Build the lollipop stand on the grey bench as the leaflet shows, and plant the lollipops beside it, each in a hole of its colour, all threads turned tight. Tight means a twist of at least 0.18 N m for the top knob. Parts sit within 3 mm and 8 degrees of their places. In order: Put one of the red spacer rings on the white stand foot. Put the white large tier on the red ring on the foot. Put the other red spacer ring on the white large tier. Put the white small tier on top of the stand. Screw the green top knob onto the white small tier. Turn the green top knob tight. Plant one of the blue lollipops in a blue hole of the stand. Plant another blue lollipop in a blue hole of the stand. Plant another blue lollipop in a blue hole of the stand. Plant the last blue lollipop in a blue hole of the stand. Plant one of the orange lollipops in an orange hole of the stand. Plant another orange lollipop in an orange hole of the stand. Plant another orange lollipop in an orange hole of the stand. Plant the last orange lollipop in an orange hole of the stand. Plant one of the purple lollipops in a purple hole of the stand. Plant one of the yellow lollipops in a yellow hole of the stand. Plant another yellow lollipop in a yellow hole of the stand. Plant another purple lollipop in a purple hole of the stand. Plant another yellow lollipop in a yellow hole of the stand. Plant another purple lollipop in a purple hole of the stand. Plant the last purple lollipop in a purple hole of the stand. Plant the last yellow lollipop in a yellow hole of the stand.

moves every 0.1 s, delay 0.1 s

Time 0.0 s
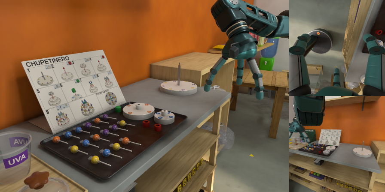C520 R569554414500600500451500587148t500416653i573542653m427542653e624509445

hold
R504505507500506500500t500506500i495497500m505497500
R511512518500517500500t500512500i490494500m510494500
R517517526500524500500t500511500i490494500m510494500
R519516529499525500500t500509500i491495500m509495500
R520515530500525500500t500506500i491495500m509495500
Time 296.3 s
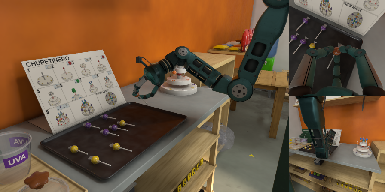C520 R494580480437575520555526579018t500482652i515509652m485508653e591567454

R532493541510505508500
R532493541510505508500
R533493541510505508500
R533493540511506508500
R533492540511507508500
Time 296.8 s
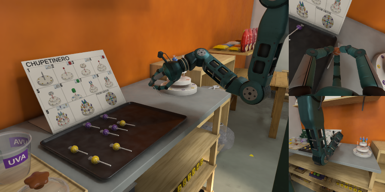C520 R511575503428559537558520579018t500482652i515509652m485508653e604569451

R534492540511507508500
R534493540511507508500
R533493540511508508500
R533493540511508508500
R534494540512508507500
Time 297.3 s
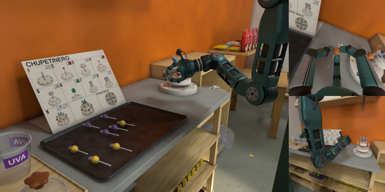C520 R530570525427538557565514574018t500482652i515509652m485508653e608569447

R535494539512508507500
R535495539512508508500
R535496539512508509500
R535496539513509509500
R535498539515510509500t500509496i490493495m510493495
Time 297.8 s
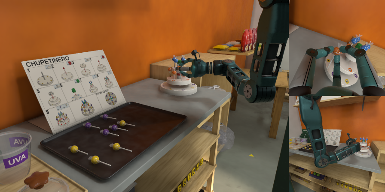C520 R549567547432512572573509567018t500482652i515509652m485508653e608569451

R534501540516510511500i490493495m510493495
R529505534514509510500i490493495m510493495
R519510524511508507500i490493495m510493495
R509512513507505504500i490493495m510493495
R502509505503502502500i490493494m510493494
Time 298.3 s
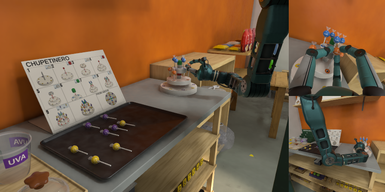C520 R564569564444483581582507557018t500482652i515509652m485508653e609568462

R500505500i490493494m510493494
R499502499i490493495m510493495
Ri490493495m510493495
Ri490493495m510493495
Ri490493495m510493495
R500500500i490493495m510493495
